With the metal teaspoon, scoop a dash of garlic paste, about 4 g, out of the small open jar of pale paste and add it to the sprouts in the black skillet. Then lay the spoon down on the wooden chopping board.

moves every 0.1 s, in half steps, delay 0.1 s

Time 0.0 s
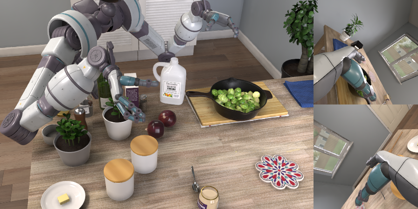C538 R498682490595518473469534411119t521486652i530630654m506630655e370737513 L589693655486517402401494513119t521513652i530370654m506370654e524781754

hold
Ri499500500m500498500
Ri497500500m500476498
Ri494500500m501446482
Ri493500499m502432454
Rm502450448
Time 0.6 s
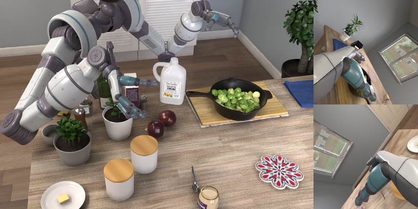C538 R498682490595518473469534411103t521486652i526629653m506591646e370737513 L589693655486517402401494513119t521513652i530370654m506370654e524781754

Rm502477461
hold
Rm501498492
Ri499499500m500500494
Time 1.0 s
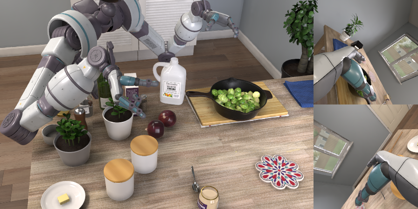C538 R498682490595518473469534411083t521486652i522625654m508555598e370737513 L589693655486517402401494513119t521513652i530370654m506370654e524781754

R503500500t500503501i499496500
R507500499t500507501i499493500m500500498
R507500499t500510501i500493499
Rt500511501i500493499
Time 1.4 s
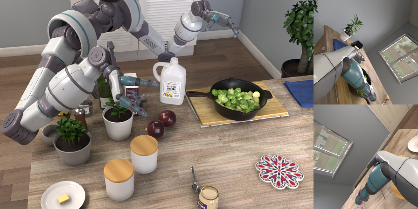C538 R499682490595518473469534411075t522491653i521618656m508555593e370737513 L589693655486517402401494513119t521513652i530370654m506370654e524781754

Rt500510500i500493499
Rt500511500i500492500
Rt500511500i500490497
Rt500510499i501489491
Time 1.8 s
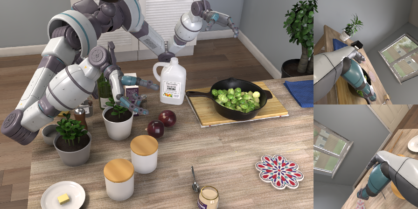C538 R499682490595518473469534411057t522504653i521608655m509554593e371737512 L589693655486517402401494513119t521513652i530370654m506370654e524781754

Rt500510494i502489486
R500496500t502511487i503491484e507506502 L500496500
R500488500t502511482i502491489e528524508 L498488501e499482517
R500476500t502507485i502491494e543530513 L498476501e498466528
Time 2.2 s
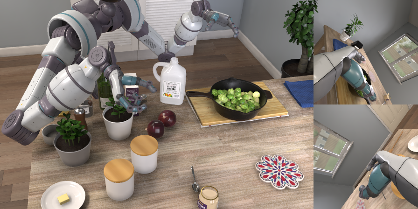C538 R499682490595518473469534411035t523519645i524593638m509554593e371737513 L589692655486516402401494513119t521513652i530370654m506370654e524781754

R500464500t500507492i501490499e550524518 L500466503e496452530
R498454501499500498500t500508497i501495500e551510519 L501456502e497444527
R501448502t500510499i501495500e554502517 L500450500e501438526
R501444502i500496500e557494514 L500444500e507438523
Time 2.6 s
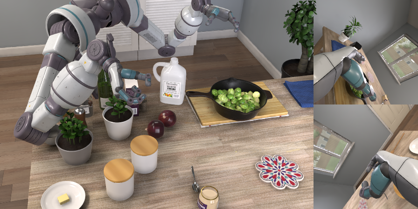C538 R498673490595517474469534411020t524528634i526583636m509554593e381741516 L589684655486516402401494513119t521513652i530370654m506370654e524771760

R503450500t500502500e547488512 L500450500e503444516
R502456499t500501500i500498500e536484514 L500456500499500498500e499450511
R500458500t500501500e532482512 L500458500e498454510
R500458500t500503500e529480512 L500458500e499454508
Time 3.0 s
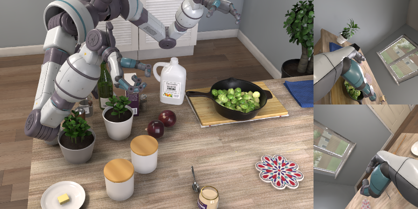C538 R499664490595517474469534411014t524533633i526580636m509554593e391739518 L589675655486516402401494513119t521513652i530370654m506370654e525759763

R500460500t500501499i500498499e526480515 L502462499e498454507
R502458499t501504498i501495498m500500497e526478515 L502460499e498452507
R501456502t501506497i501493497m500499496e530476516 L500456500e499450508
R500454500t500501501i500502501m500500501e531474515 L501454502e499448508
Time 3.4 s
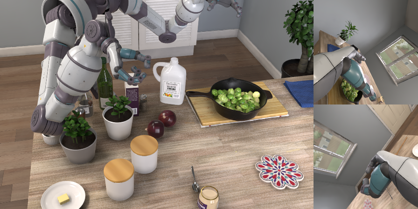C538 R499654490595517474469534411009t524536632i526577634m509554592e396735521 L589665655486516402401495513119t521513652i530370654m506370654e525750765

R500452500m500500502e534474515 L501452502e501448510
R501454502i499505502e533474517 L500454500e501448507
R501456502e530474519 L500458500e498452507
R500458500e530476522 L500458500e495452507
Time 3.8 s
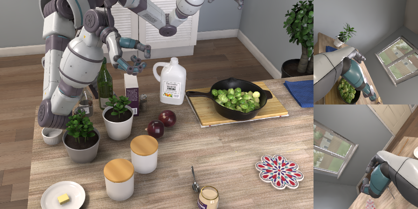C538 R499644490595517474469534411010t524537634i526579635m509554593e403729524 L589655655486516402401495513119t521513652i530370654m506370654e525739767

R500456500e534474524 L500456500e497450508
R502456499e538476528 L500456500e495448510
R502460499e540478534 L500462500e491448511
R503470500e535484541 L503470500e485452510
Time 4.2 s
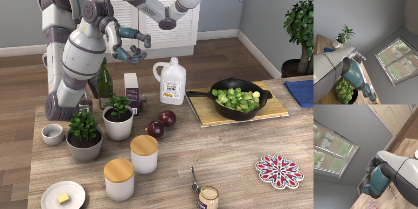C538 R498635490595517474469534411010t524537634i526580635m509554593e410724529 L589646655486516402401495513119t521513652i530370654m506370654e524728769

R503482500e535492544 L503482500501500502500e485462510
Re538506538 L502496499e491478511
R503502497e531510524 L502504499e497492508
R504504499e517506507
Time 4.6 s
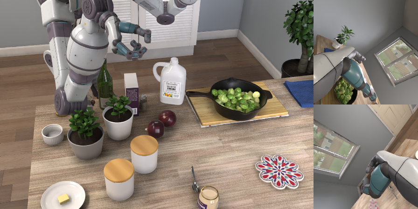C538 R499632490595517474469534411010t524537634i526580635m509554593e418722538 L589643655486516402401494513119t521513652i530370654m506370654e521721771

Re506500500
hold
hold
Re485492489
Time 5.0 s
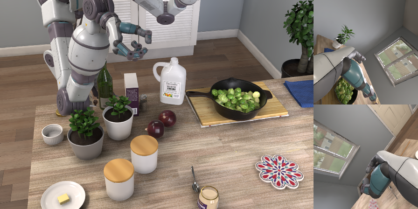C538 R499633490595517473469534411010t524537634i526580635m509554593e420723539 L589643655486516402401494513119t521513652i530370654m506370654e521720771

Re458482473
Re439472463
R497496500500500500500e432468461
R496498501e433466462
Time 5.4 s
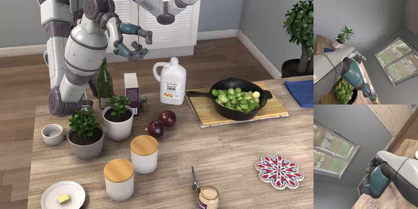C538 R499633490595517473469534411010t524537634i526580635m509554593e413720535 L589643655486516402401494513119t521513652i530370654m506370654e521720771

Re432464464
Re433460465
Re434456467
Re436454468
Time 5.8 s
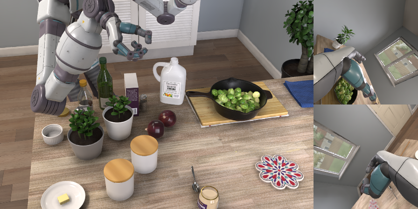C538 R499632490595517473468534411010t524537634i526580635m509554593e399713527 L589643655486516402401494513119t521513652i530370654m506370654e521720771

Re437452470
R500500500e440448473
R500500500e441446474
Re442442476
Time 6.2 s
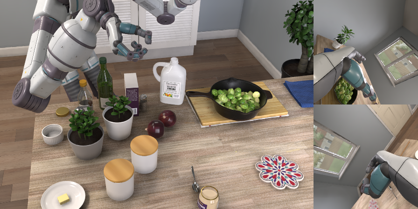C538 R499632490595517473469534411010t524537634i526580635m509554593e386703521 L589643655486516402401494513119t521513652i530370654m506370654e521720771

Re452450481
hold
hold
hold
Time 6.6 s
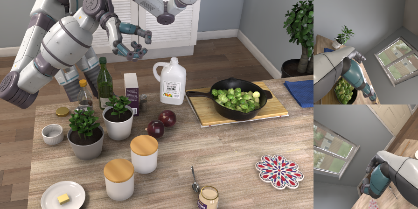C538 R499632490595517473469534411010t524537634i526580635m509554593e376694517 L589643655486516402401494513119t521513652i530370654m506370654e521720771

hold
hold
hold
R501502502501498502500
R510506502500496506500
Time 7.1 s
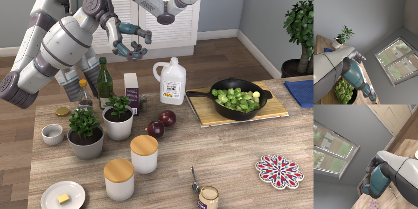C538 R499632490595517473469534411010t524537634i526580635m509554593e376694517 L589643655486516402401494513119t521513652i530370654m506370654e521720771

R518512503498494507500
R529520506496488511500
R539528511495484515500
R547534515494480518500
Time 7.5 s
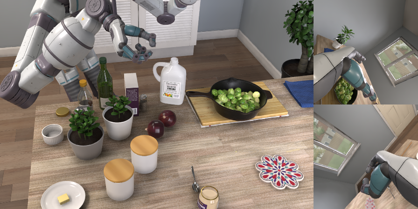C538 R504636491595523479473531409010t524537634i526580635m509554593e377694517 L589643655486516402401494513119t521513652i530370654m506370654e521720771

R555542518493476522500 L500500500
R561550522492470525500
R568558526489466528500
R570566529488464529500e519490494
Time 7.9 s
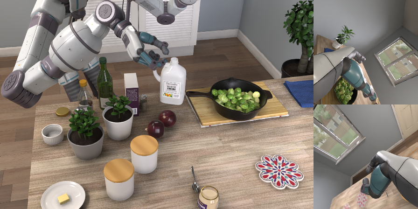C538 R516646496592538495485522404010t524537634i526580635m509554593e381692516 L589643655486516402401494513119t521513652i530370654m506370654e521720771

R571572534488460529500e518486493
R571576539485456529500e519486491
R569584541485452529500e522488492
R568588542484450527500e525484492
